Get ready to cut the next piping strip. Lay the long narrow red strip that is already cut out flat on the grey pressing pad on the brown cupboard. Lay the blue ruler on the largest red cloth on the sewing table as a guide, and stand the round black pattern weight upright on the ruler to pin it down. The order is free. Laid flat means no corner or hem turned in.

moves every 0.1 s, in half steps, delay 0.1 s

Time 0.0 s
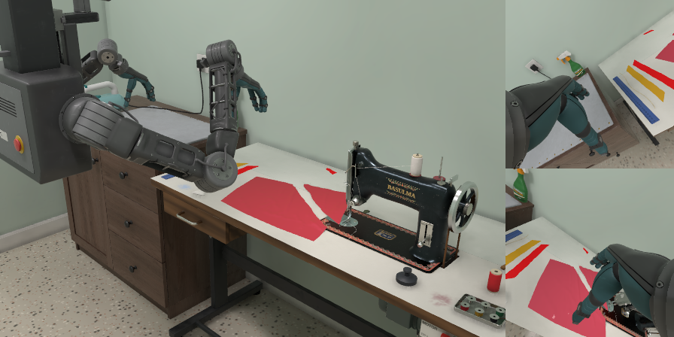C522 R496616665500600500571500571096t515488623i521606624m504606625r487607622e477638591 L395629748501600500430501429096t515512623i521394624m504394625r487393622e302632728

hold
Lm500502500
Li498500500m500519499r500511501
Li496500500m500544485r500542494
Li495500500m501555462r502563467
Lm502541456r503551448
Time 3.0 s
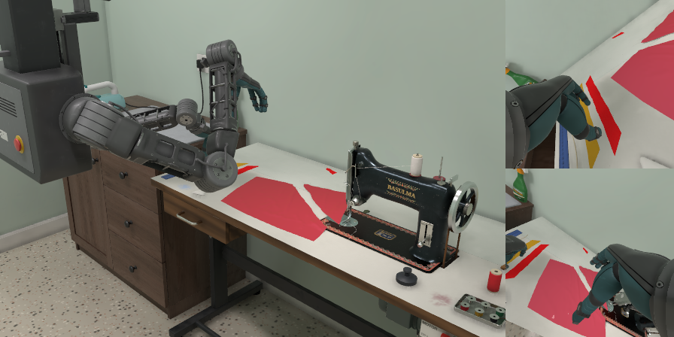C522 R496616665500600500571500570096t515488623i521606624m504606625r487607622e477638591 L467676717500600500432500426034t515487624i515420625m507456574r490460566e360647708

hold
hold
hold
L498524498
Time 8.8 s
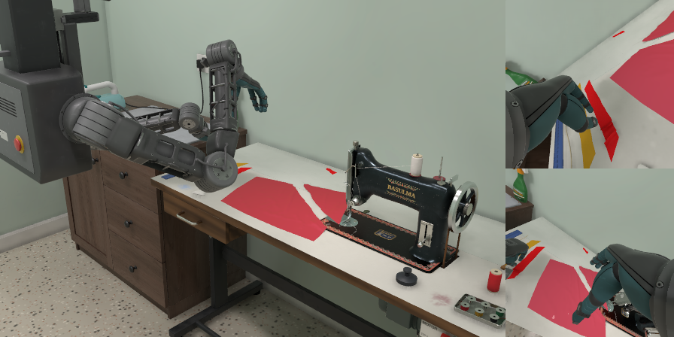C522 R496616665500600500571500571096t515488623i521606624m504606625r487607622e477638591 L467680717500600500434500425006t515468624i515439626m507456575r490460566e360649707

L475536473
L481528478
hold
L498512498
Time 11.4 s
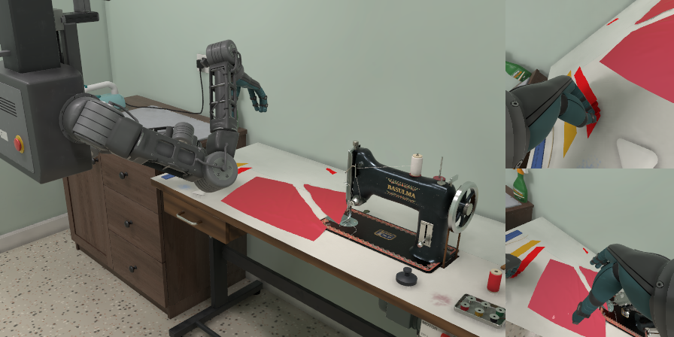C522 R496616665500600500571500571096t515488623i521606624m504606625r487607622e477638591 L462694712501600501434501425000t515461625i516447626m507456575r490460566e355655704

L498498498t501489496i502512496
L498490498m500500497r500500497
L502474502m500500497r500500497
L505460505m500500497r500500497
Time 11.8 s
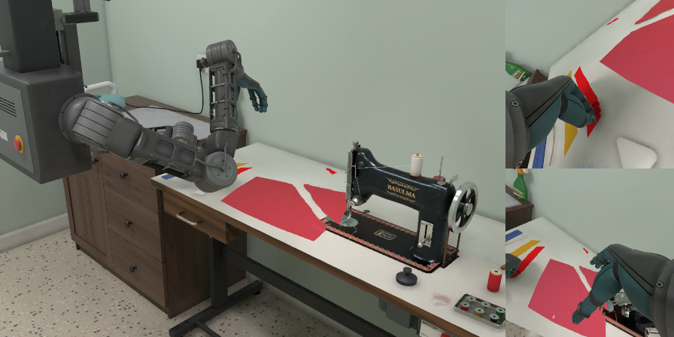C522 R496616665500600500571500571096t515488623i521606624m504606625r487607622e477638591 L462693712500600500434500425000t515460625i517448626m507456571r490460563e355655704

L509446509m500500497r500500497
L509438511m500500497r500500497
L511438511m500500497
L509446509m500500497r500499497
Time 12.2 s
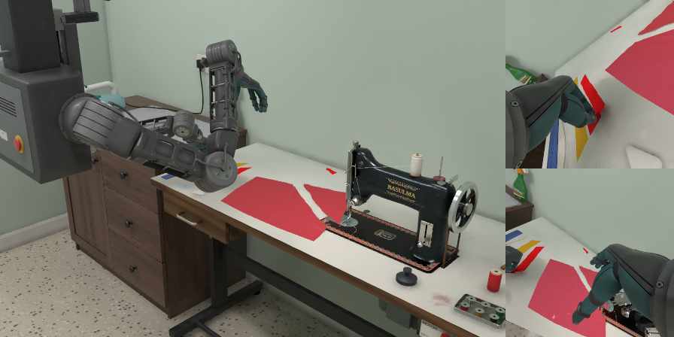C522 R496616665500600500571500571096t515488623i521606624m504606625r487607622e477638591 L463682713500600500434501424000t515460625i517448626m507456567r490460559e357652706

L505466505m500500497
L502486502
L500500500m500499498r500499499
Lr500498499
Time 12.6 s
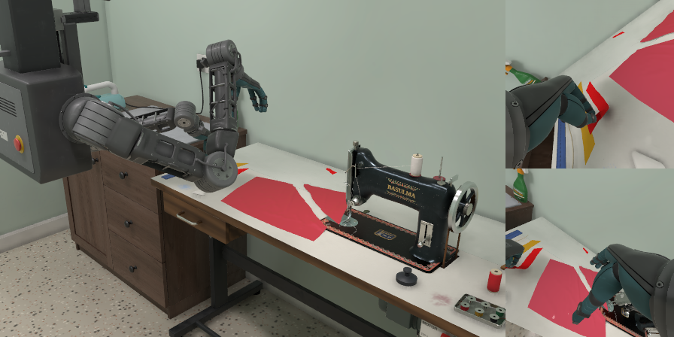C522 R496616665500600500571500571096t515488623i521606624m504606625r487607622e477638591 L464676714500600500434500425000t515460625i517448626m507456564r490459556e359649707

hold
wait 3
L504476504500510500500
L507450509500522500500e503474524
L512424515500532500500
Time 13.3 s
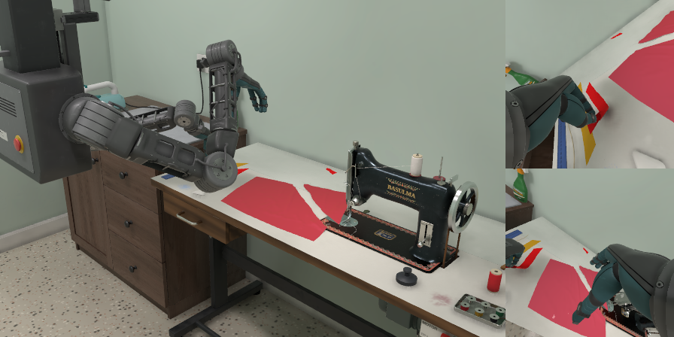C522 R496616665500600500571500571096t515488623i521606624m504606625r487607622e477638591 L465674715500600500431500427000t515460625i517448626m507455563r490457556e359649707

L512416519500536500500
L512410517498540500500
L512410515498540500500
L514410514500540500500
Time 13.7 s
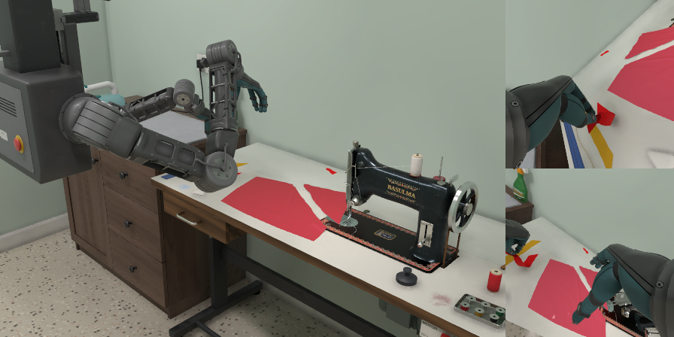C522 R496616665500600500571500571096t515488623i521606624m504606625r487607622e477638591 L467657718500600500415500447000t515460625i517449626m507455563r490457556e360641713

L514412516500538500500
L512414517500538500500
L508416517498538500500
L495424525498540500500
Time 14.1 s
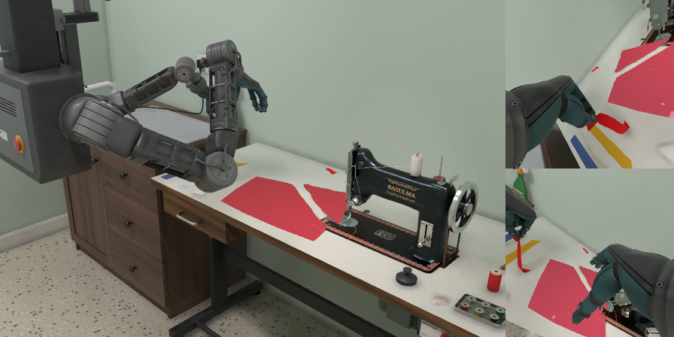C522 R496616665500600500571500571096t515488623i521606624m504606625r487607622e477638591 L470640721500600500404500472000t515460624i517449626m507455563r490457556e364632717

L482434532500540500500
L463446545500540500500
L451456548500538500500
L442462555500538500500
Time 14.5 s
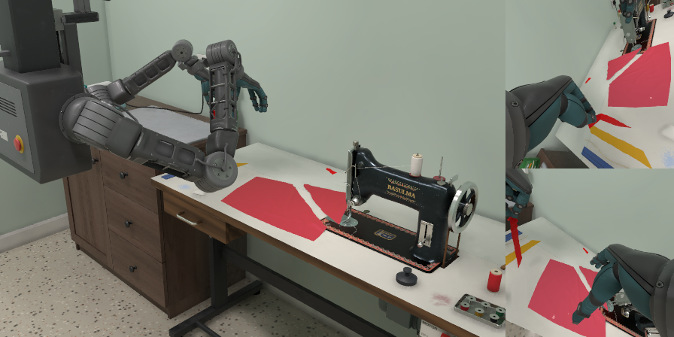C522 R496616665500600500571500571096t515488623i521606624m504606625r487607622e477638591 L465627728500600500400500499000t515460624i517449625m507455563r490457556e364624720

L438466556500540500500
L436466558498540500500
L438466556498538502500
L446468551500534502500
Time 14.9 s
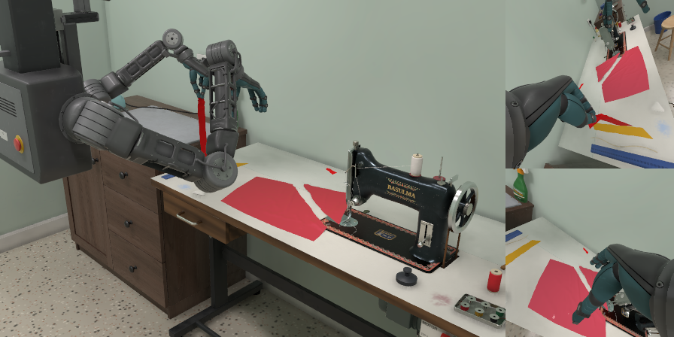C522 R496616665500600500571500571096t515488623i521606624m504606625r487607622e477638591 L453620739500600499403501526000t515460624i517449625m507455563r490457556e359620725

L455474542500530500500
L473484525500518500500
hold
hold
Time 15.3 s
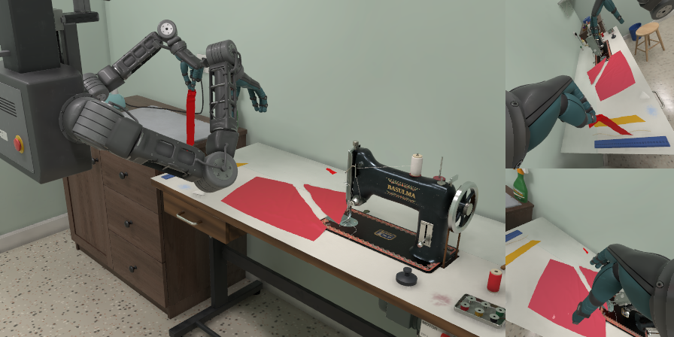C522 R496616665500600500571500571096t515488623i521606624m504606625r487607622e477638591 L445615746500600499409501542000t515460624i517449625m507455563r490457556e356615728

hold
hold
hold
hold
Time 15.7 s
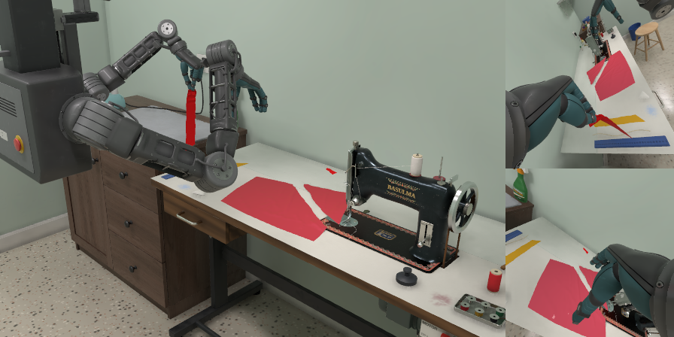C522 R496616665500600500571500571096t515488623i521606624m504606625r487607622e477638591 L445615746500600499409500542000t515460624i517449625m507455563r490457556e357615728

hold
hold
B500501499
B500507496
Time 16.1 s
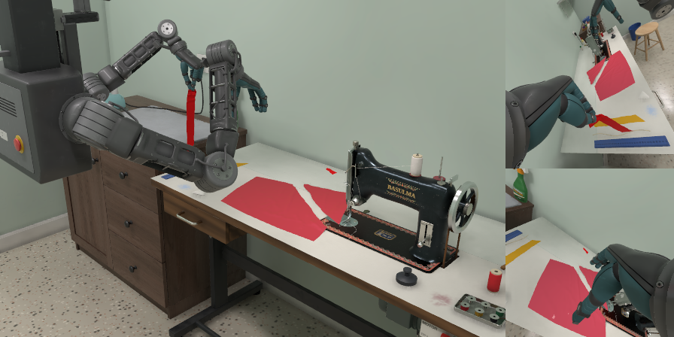C522 R496616665500600500571500571096t515488623i521606624m504606625r487607622e477638591 L445615746500600499409500542000t515460624i517449625m507455563r490457556e357615728

B500516491
B500528485
B500539479
B499549474
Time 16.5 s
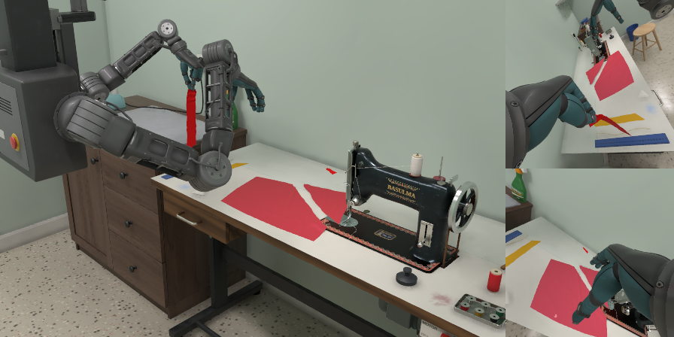C522 R493616666500600500573500568096t515488623i521606624m504606625r487607622e473638592 L444615748500600499410500544000t515460624i517449625m507455563r490457556e355615732

B498557470
Lt502489497i501509497 B496564466
Lt502489497 B494569463
B493572461
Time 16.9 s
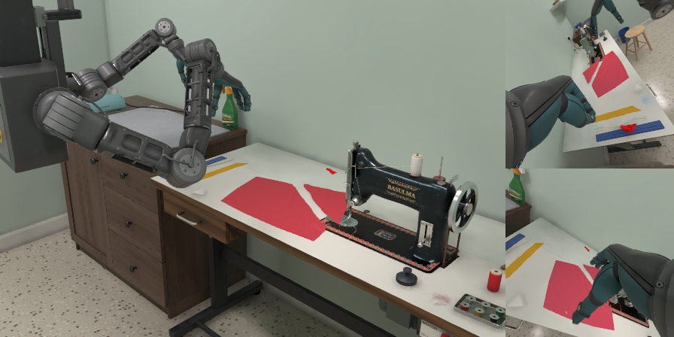C522 R481616670500600500579500562096t515488623i521606624m504606625r487607622e455638598 L439615756500600500415500552000t513460624i517450625m507455563r490457556e350615747

Lt502492498i501506498m500500501r500500501 B491573460
Lt503491498i501507498m500500502r500501502 B489572461
Lm500500503r500501503 B487569462
Lt503492498i501506498 B486565464
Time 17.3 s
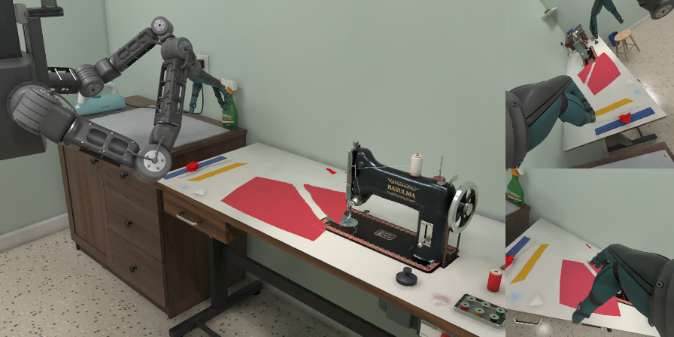C522 R464616675500600500585500553096t515488623i521606624m504606625r487607622e431638606 L432615765500600500421500561000t513459625i517449625m507455564r490457557e342615765

Lt502496499i501503499m500501503r500501502 B485559467
Lt502497498m500501503r500501503 B486551471
Lm500501503 B488542476
Lt502496498i501505498 B490533481
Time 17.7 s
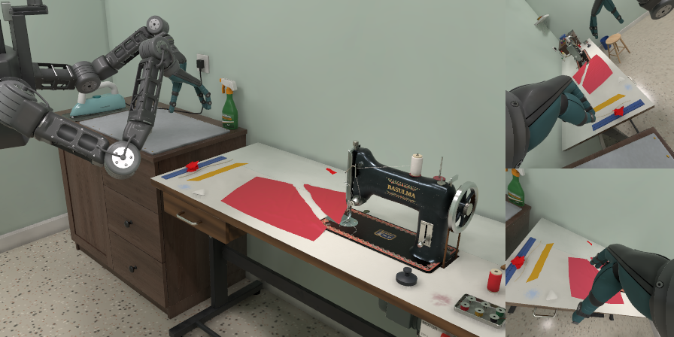C522 R448616679500600500589500545096t515488623i521606624m504606625r487607622e409638613 L425615771500600500426500568000t513459624i517448626m507456568r490459560e336615780

B492523487
B496512493
Lm500500499
Li500504499r500500499
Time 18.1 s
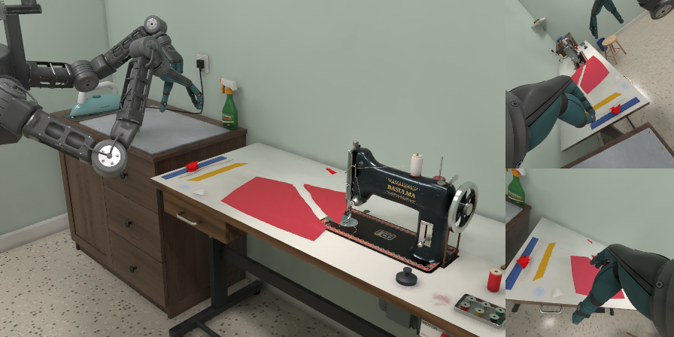C522 R442617680500600500591500542096t515488623i521606624m504606625r487607622e400638616 L422615773500600500429500570000t514459624i518449625m507457569r490459561e333615786

hold
Lt501496499
hold
Li501504499
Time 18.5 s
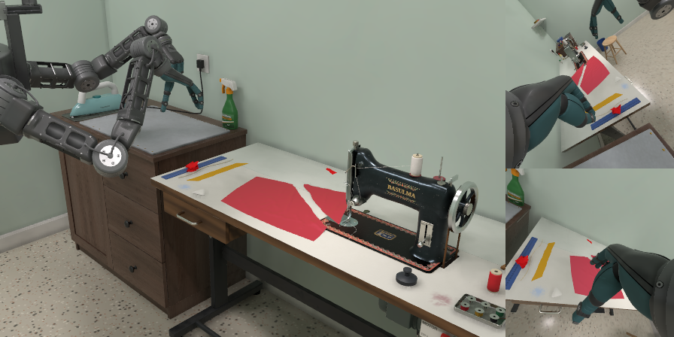C522 R443616680500600500591500542096t515488623i521606624m504606625r487607622e400638616 L422615773500600500429500570000t513459624i517448626m507457568r490459560e333615786

L500500500
hold
hold
Lt501497499i500503499
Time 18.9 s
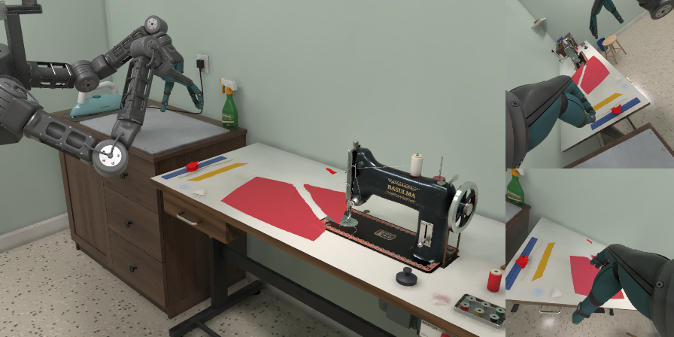C522 R443616680500600500591500542096t515488623i521606624m504606625r487607622e400638616 L422615773500600500429500570000t513459624i518449626m507457568r490459560e333615786

B500499498
Lt501497498 B502494487
B505485470
B508478455
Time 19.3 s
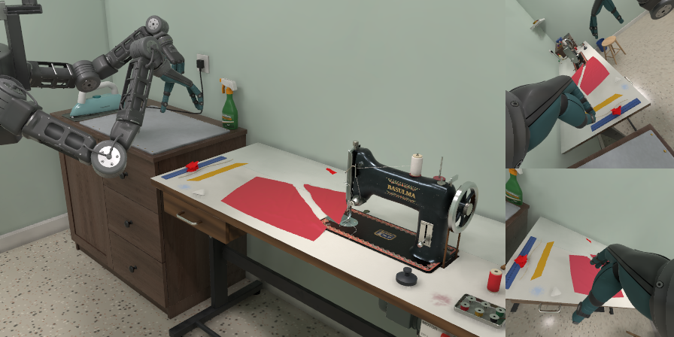C522 R444617676500600500591500540096t515488623i521606624m504606625r487607622e400638615 L425615770500600500430500572000t513460624i517450625m507457568r490459560e335615785

Li501501499 B510476451
B509481460
B505489479
hold
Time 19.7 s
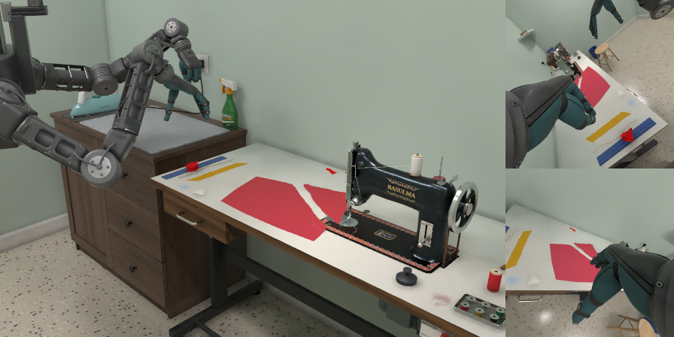C522 R451616650500600500596500529096t515488623i521606624m504606625r487607622e399638596 L444615745500600499439500580000t513461624i518451625m507457568r490459560e355615773

hold
hold
Lt501496499i500499500
hold
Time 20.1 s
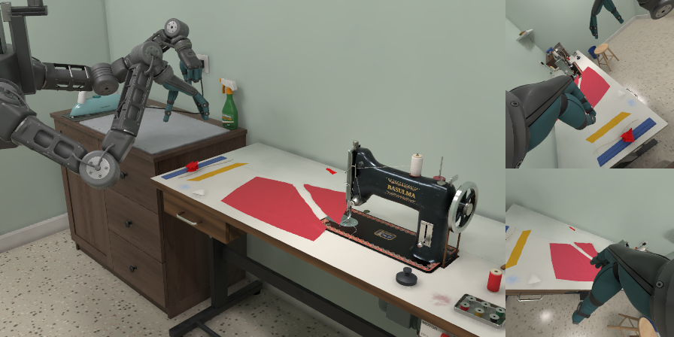C522 R450616651500600500596500529096t515488623i521606624m504606625r487607622e399638594 L443615746500600500439500579000t513461624i518451625m507457568r490459560e356615772

hold
hold
hold
Lt501496498
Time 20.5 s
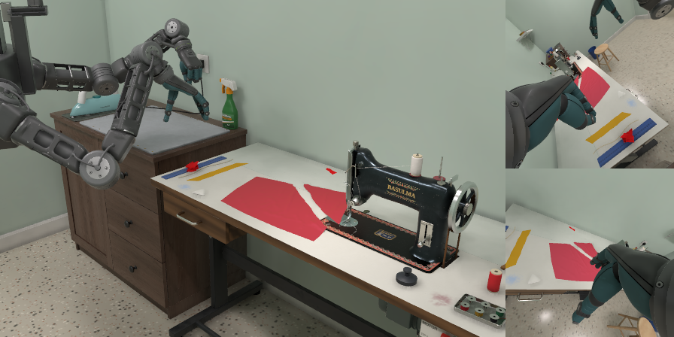C522 R451616651500600500596500529096t515488623i521606624m504606625r487607622e399638594 L443615746500600500439500579000t513461624i519451625m507457568r490459560e356615772

hold
hold
L500522502502506502500t501498499i500497500r500500501
L500548502506512501500t501506500i499488502m500500502r500501502
L498578504510520503500t501517501i499477503m500500505r500501505
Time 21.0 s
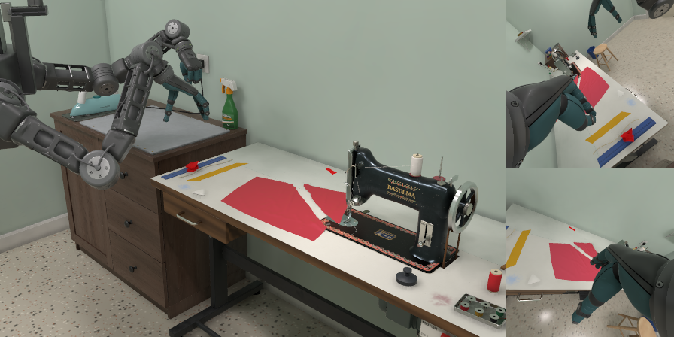C522 R451616651500600500596500529096t515488623i521606624m504606625r487607622e399638594 L443618746499600501441499581000t513462623i519451625m507457568r490459561e356615772

L499592506513524505500t500520500i498478501m500500506r500501505
L499602508513528507500t500515500i498480499
L499604506513528505500t500506500i498490498
L499606506513528505500i499495499
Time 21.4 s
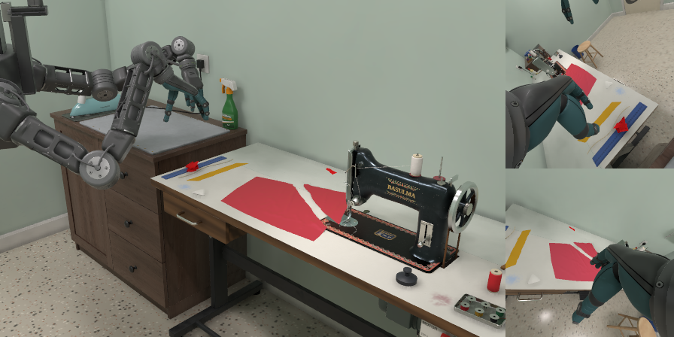C522 R451616651500600500596500529096t515488623i521606624m504606625r487607622e399638594 L443636748497600509456490589024t514481623i516428627m507457574r490460566e356620771

L497606506515528504500t501499500
L499604506515530504500i500501499
L499604506515530504500t501498500
L499604506513528505500i499501500
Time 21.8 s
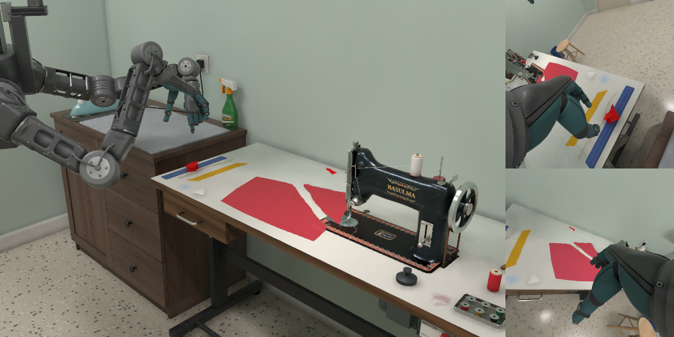C522 R451616651500600500596500529096t515488623i521606624m504606625r487607622e399638594 L443657750497598519475480595025t515481624i516426626m507457574r490460566e355626768

L497600506513526505500
L498584504513522505500i500501500
L498564504510518503500t500499501
L500534502
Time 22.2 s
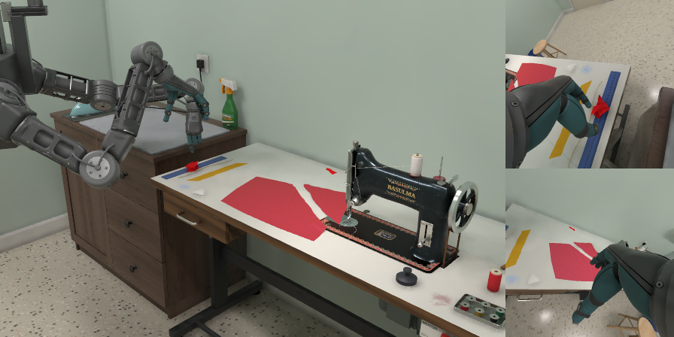C522 R450616651500600500596500529096t515488623i521606624m504606625r487607622e399638594 L442676751498596528492472596023t515479624i515427626m507457574r490460566e357629763

L500514502
L500500500500500500500
L500500500
hold
L504500500492496499500t500499500i500501500
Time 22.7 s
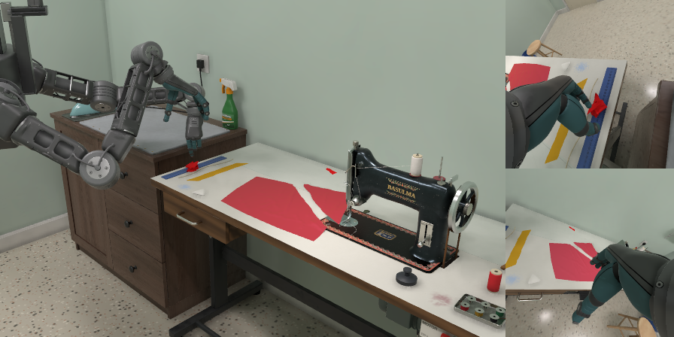C522 R451616651500600500596500529096t515488623i521606624m504606625r487607622e399638594 L442679751498595530495470595022t515479625i516427626m507457574r490460566e357629762

L508504497479492496500
L510506497469488494500
L509508495463486494500
L511508495463484494500
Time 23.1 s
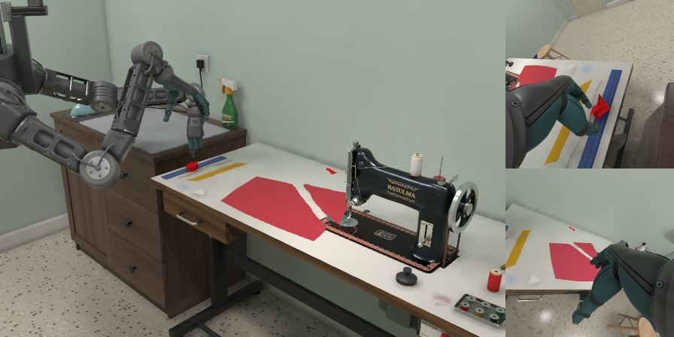C522 R451616651500600500596500529096t515488623i521606624m504606625r487607622e399638594 L444680750499598518490482598021t515478625i516428626m507457574r490460566e357630762

L511510495463484494500
L511510495465486492500
L509512495463486492500
L509516495467488494500
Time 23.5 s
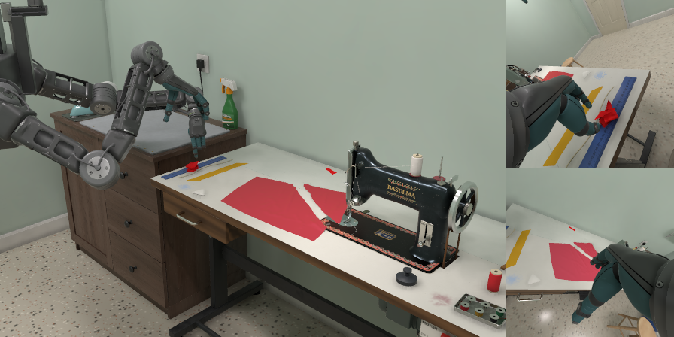C522 R451616651500600500596500529096t515488623i521606624m504606625r487607622e399638594 L446681748503600493479508598021t515478625i516428626m507457574r490460566e356632761

L507520495475490497500
L507524493488494497500
L505528495
L504524496
